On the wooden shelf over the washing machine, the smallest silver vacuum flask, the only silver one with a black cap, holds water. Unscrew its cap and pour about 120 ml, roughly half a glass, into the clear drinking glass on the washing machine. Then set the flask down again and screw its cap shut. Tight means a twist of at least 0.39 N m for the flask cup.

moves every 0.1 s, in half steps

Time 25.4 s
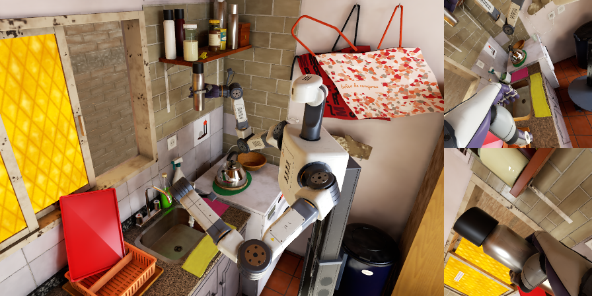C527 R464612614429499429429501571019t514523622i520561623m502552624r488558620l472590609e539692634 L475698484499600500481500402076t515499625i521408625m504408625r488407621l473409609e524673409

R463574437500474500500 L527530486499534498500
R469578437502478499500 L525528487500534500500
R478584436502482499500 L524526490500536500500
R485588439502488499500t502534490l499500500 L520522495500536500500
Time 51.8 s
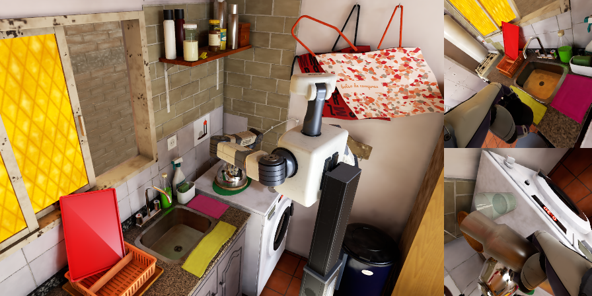C527 R588777681415497552515594530014t515523621i520557623m507547623r488553620l473573609e675707606 L523723612500600500584500555046t515485624i520425625m504424625r488432621l472417610e499659560

Re501494510
Re501494510
Re501494510
Re501494508
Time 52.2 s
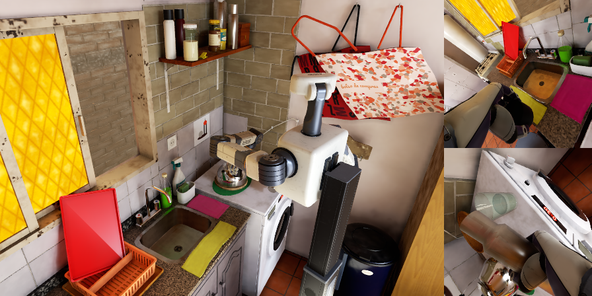C527 R588777681415497552515594530014t515523621i520557623m507547623r488553620l473573609e675707606 L523723612500600500584500555046t514485624i521425625m505424625r487432621l472417610e499659560

Re501494508
Re501494510
Re501494510
Re501494510
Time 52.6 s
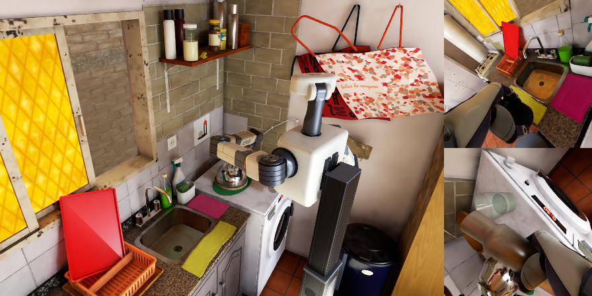C527 R588777681415498552515594530014t515523621i520557623m507547623r488553620l473573609e675707606 L523723612500600500584500555046t514485624i521425625m505424625r487432621l472417610e499659560

Re501494508
Re501494508
Re501494510
Re501494510 Lt503465490r500502500
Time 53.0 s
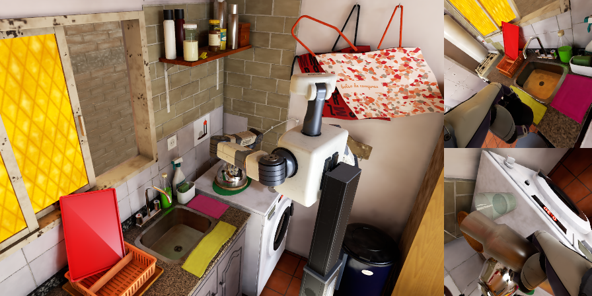C527 R588777681415498552515594530014t515523621i520557623m507547623r488553620l473573609e675707606 L523723612500600500584500555046t514485624i521425625m505424625r487432621l472417610e499659560

R499496498498500501500e502492512
R499492498492498503500e505482521
R499488496487498505500e510474528
R499484498483498506500e512466534
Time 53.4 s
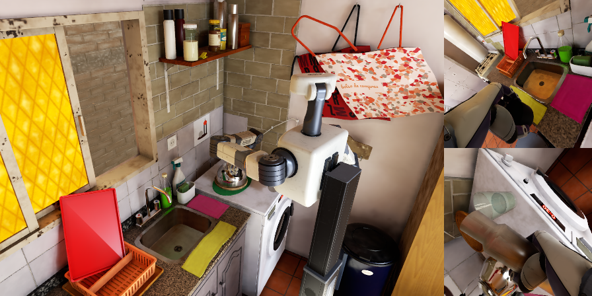C527 R588776680414498552513596526014t516523621i520557623m507547623r488553620l473573609e676705608 L523723612500600500584500555046t515485624i521425625m505424625r487432622l472417610e499659560

R499482496481496507500e512464536 Lr501500500
R499480498482496508500e512464534
R499482496484498508500e511468530
R499482498485498505500e507470527 Lr500502500
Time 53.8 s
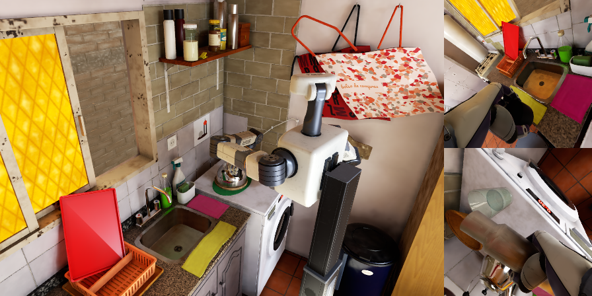C527 R588773680414499550506599514014t516523621i520557623m507547623r488553620l473573609e679699613 L523723612500600500584500555046t515485624i521425625m505424625r488432622l472417610e499659560

R502484499487498505500e506472523
R502486499489498504500e504478518
R499490498492500503500e503484514 Lr500499500
R500490500494500502500e502488512
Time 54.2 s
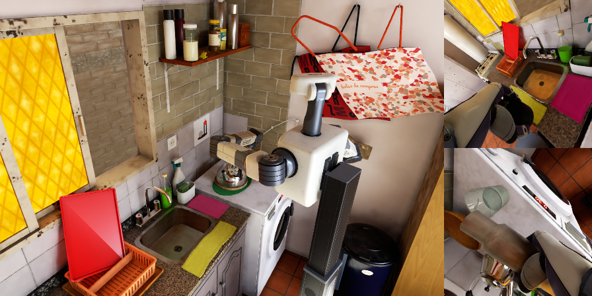C527 R588771680413499550503600506014t516523621i520557623m507547623r488553620l473573609e680695616 L523723612500600500584500555046t515485624i521425625m505424625r487432622l472417610e499659560

R499492498e501490510
R500494500497500499500e501492508 Lr501502499
Re498494507
Re499496504 Lr500503499
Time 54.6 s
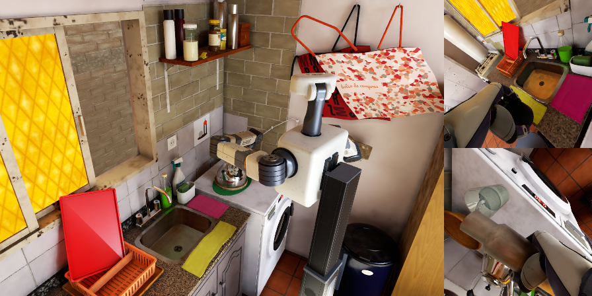C527 R588770680413500550502600504014t516523621i520557623m507547623r488553620l473573609e680694617 L523723612500600500584500555046t515485624i521425625m505424625r488432622l472417610e499659560

R501500497501500497500e499500503
R501506497507500495500e497506499
R499512498512500492500e494514494
R499518498516500490500e489524487
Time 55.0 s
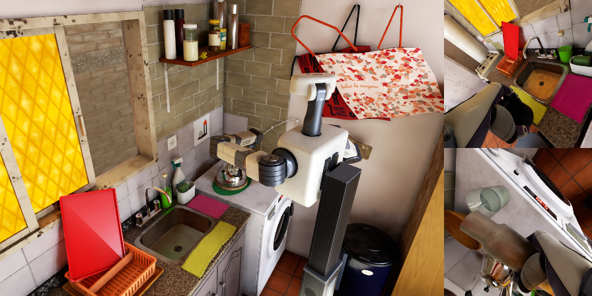C527 R588771680413499550504600508014t516523621i520557623m507547623r488553620l473573609e679697615 L523723612500600500584500555046t515485624i521425625m505424625r487432621l472417610e499659560

R502524499519500489500e486530479
R502528499521500488500e482538472
R503526501521500486500e481538471
R503518501517500488500e486530477
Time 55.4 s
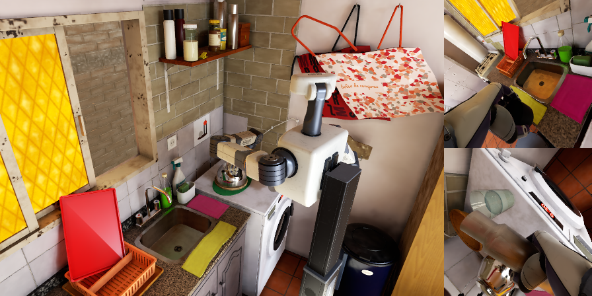C527 R588777680413498549511597523014t516523621i520557623m507547623r488553620l473573609e676705608 L523723612500600500584500555046t515485624i521425625m505424625r487432621l472417610e499659560

R503510501512500492500e490516489
Re496504499
Re498498507
Re501494510
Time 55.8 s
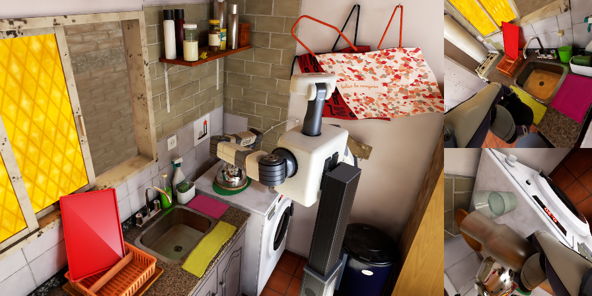C527 R588779681413499549516594530014t516523621i520557623m507547623r488553620l473573609e674708605 L523723612500600500584500555046t515485624i521425625m505424625r487432621l472417610e499659560

Re501494510
Re501494510
Re501494510
hold
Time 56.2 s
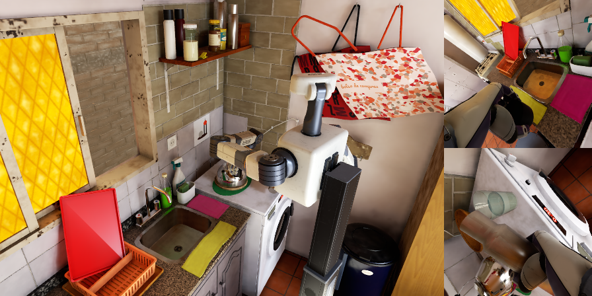C527 R588779681413499549516594530014t516523621i520557623m507547623r488553620l473573609e675708605 L523723612500600500584500555046t515485624i521425625m505424625r487432621l472417610e499659560

hold
hold
hold
hold
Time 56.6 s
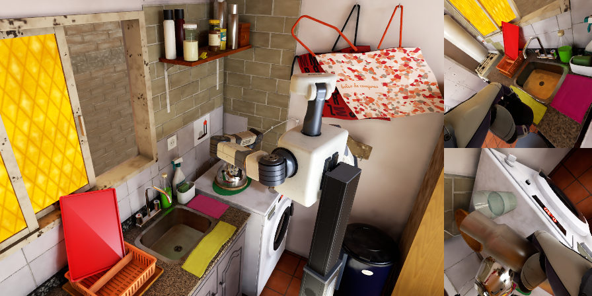C527 R588779681413499549516594530014t516523621i520557623m507547623r488553620l473573609e675708605 L523723612500600500584500555046t515485624i521425625m505424625r487432621l472417610e499659560

hold
hold
hold
hold
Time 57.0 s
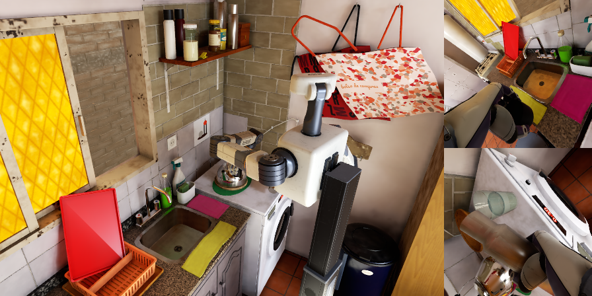C527 R588779681413499549516594530014t516523621i520557623m507547623r488553620l473573609e675708605 L523723612500600500584500555046t515485624i521425625m505424625r487432621l472417610e499659560

hold
hold
hold
hold
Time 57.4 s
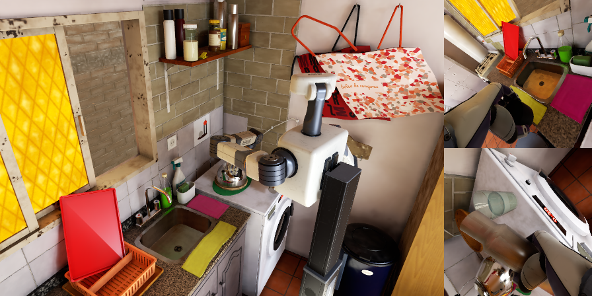C527 R588779681413499549516594530014t516523621i520557623m507547623r488553620l473573609e675708605 L523723612500600500584500555046t515485624i521425625m505424625r487432621l472417610e499659560

hold
R499492496509500495500
R498484494518500490500
R492478488524500485500
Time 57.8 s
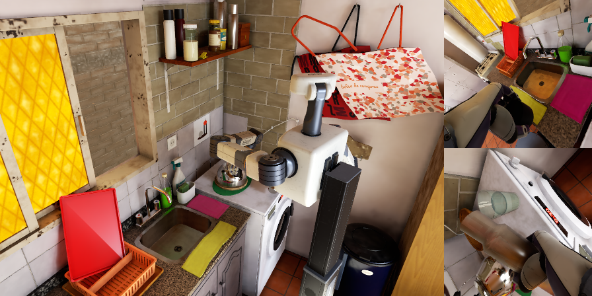C527 R588777680413498549519591536014t516523621i520557623m507547623r488553620l473573609e675709603 L523723612500600500584500555046t515485624i521425625m505424625r487432621l472417610e499659560

R482472479528500484500
R457474456526500484500e492518477 Lt504465490m500514496r501502500
R436474438525500487500e480528473
R421474426523500488500e470532474
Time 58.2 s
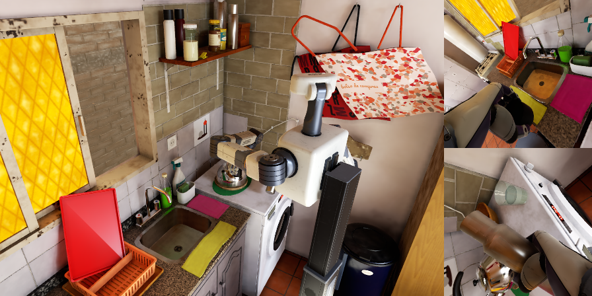C527 R580772672413498549528580553014t515523621i520557623m507547623r488553620l473573609e673712599 L523723612500600500584500555046t516485624i521425625m504424625r488432622l472417610e499659560

R419472425523500488500e464532476
R421476424523500488500e458538470 Lt501465490r500500499
R422478428523500488500e454538465
R422480428523498488500e447538463 Lr500501500
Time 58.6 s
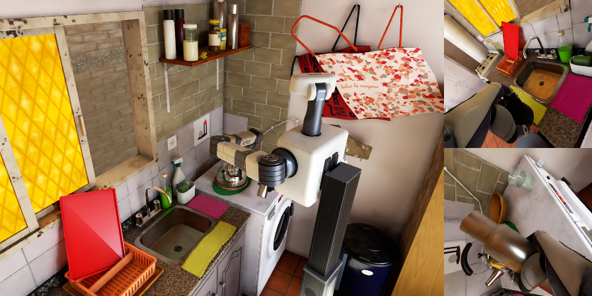C527 R563767656412497548534566567014t515523621i520557623m507547623r488553620l473573609e665720592 L523723612500600500584500555046t516485624i520425625m504424625r488432621l472417610e499659560

R420484428523496488500e443536465
R420494428528492488500e439532470
R421504432530488488500e437528477
R423512436530486488500e435524484
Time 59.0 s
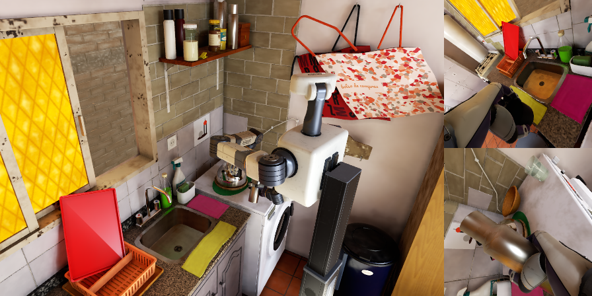C527 R546766641410495543536548580014t515523621i520557623m507547623r488553620l473573609e652727586 L523723612500600500584500555046t516485624i520425625m504424625r488432622l472417610e499659560

R426514441530484488500
R427516443532484489500
R429516442532484489500 L501502497
R426516441530484488500 L501516497501500502500
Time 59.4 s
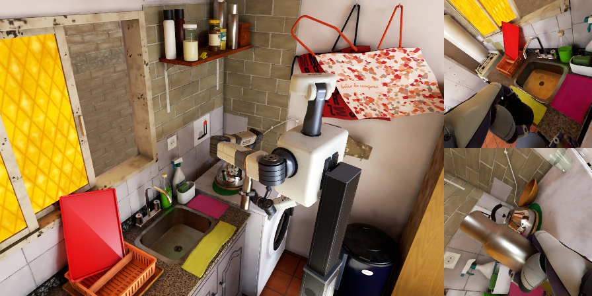C527 R530770629405493531529525593014t515523621i520557623m507547623r488553620l473573609e638730584 L523723612500600500584500555046t516485624i520425625m504424625r488432622l472417610e499659560

R429516442530484488500 L502534499t500465490e508532499
R435518448528486488500 L504542499501500502500e509542497
R444522456524488490500 L504546499501500502500e509540497
R465528472514492493500 L504544501e511540496
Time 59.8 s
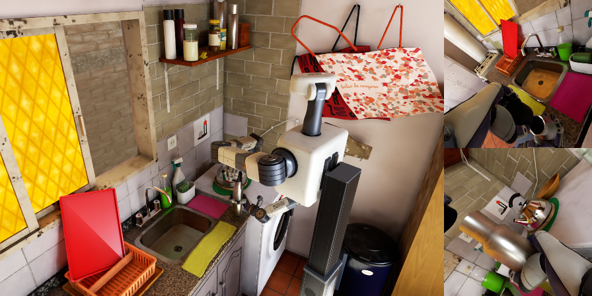C527 R516774617402495520520503598014t515523621i520557623m507547623r488553620l473573609e623731583 L523731612499600500584501555046t515485624i520425625m504424625r488432622l472417610e501666560

R487530488505496496500 L502540499503500501500e511542496
R499520498 L502524499e504524494
Le501510497
L502498499501500502500
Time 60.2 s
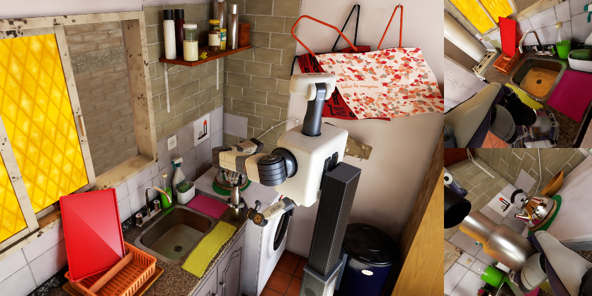C527 R514778616402496518518500598014t515523621i520557623m507547623r488553620l473573609e617731582 L524737612498600501584501555046t515485624i520425625m504424625r488432622l472417610e502672559

hold
hold
R500502500
R500506500
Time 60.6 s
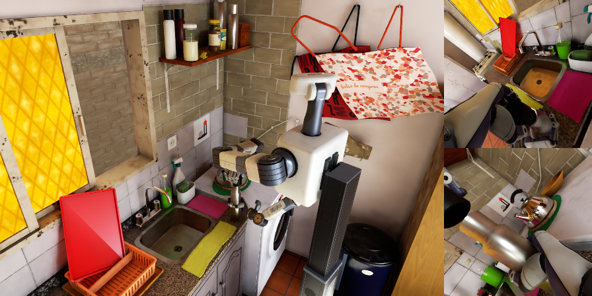C527 R514779616402496518518500598014t515523621i520557623m507547623r488553620l473573609e617731582 L524737612498600501584501555046t515485624i520425625m504424625r488432622l472417610e503672559

R500508500
R499508498
R501508497
R501508497499500496500
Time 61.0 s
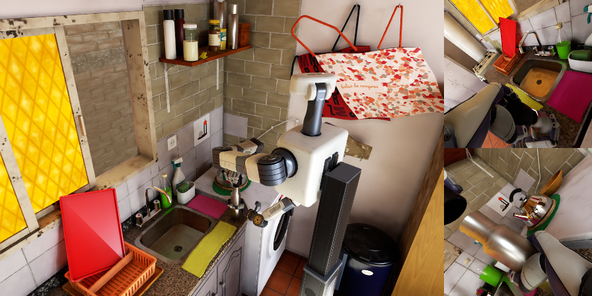C527 R514780616402496518518500598014t515523621i520557623m507547623r488553620l473573609e615731582 L524737612498600501584501555046t515485624i520425625m504424625r488432622l472417610e503672559

R502510499
R502496499499500498500
hold
hold
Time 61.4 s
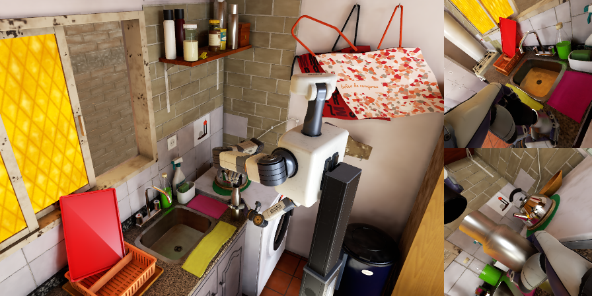C527 R515781615402497518518500598014t515523621i520557623m507547623r488553620l473573609e616731582 L524737612498600501584501555046t515485624i520425625m504424625r488432622l472417610e503672559

hold
hold
hold
R500500500
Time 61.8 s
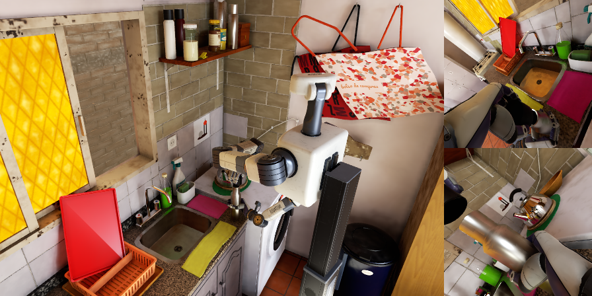C527 R515780615402496518518500598014t515523621i520557623m507547623r488553620l473573609e616731582 L524737612498600501584501555046t515485624i520425625m504424625r488432622l472417610e503672559

hold
hold
hold
hold
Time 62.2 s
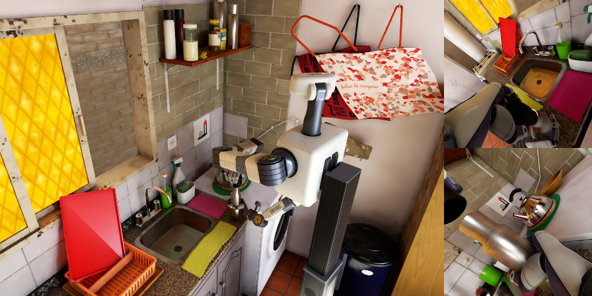C527 R514781616402496518518500598014t515523621i520557623m507547623r488553620l473573609e615731582 L524737612498600501584501555046t515485624i520425625m504424625r488432622l472417610e503672559

hold
L500504500
L499508503
L499510503
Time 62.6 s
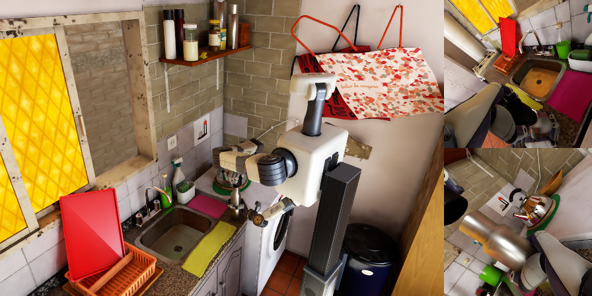C527 R515781616402496518518500598014t515523621i520557623m507547623r488553620l473573609e615731582 L523738612498600501584501555046t515485624i520425625m504424625r488432622l472417610e503672559

L501510502
L501510504499500498500
L501510504e506514498
L499510503e504520494
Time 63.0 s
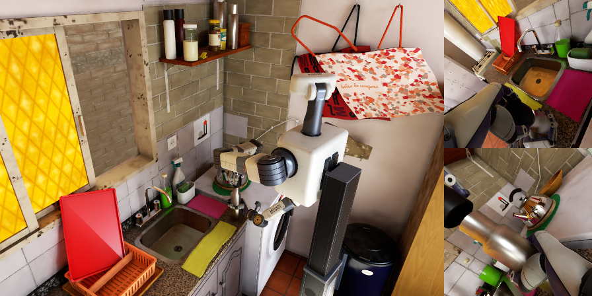C527 R515781616402496518518500598014t515523621i520557623m507547623r488553620l473573609e615731582 L523740613498600501584501555046t515485624i520425625m504424625r488432622l472417610e504674559

L499510503e507520495
L499510503
L501510502
L500510500
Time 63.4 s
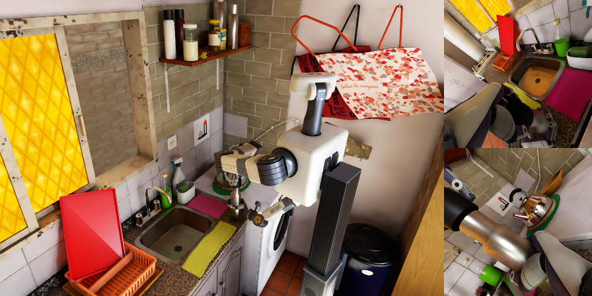C527 R515781616402496518518500598014t515523621i520557623m507547623r488553620l473573609e615730582 L523742614498600501584501555046t515485624i520425625m504424625r488432622l472417610e505677558

L502510499
L502512499
L500512500
L499510498
